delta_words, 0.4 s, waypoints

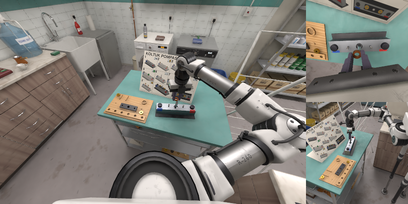R 139 437 415, -1 100 0, 99 1 11, 24. Camera 1455, 0 75 66, 100 0 0

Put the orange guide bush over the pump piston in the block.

R right 6 down 7 near 2 tipaway 0 close 24
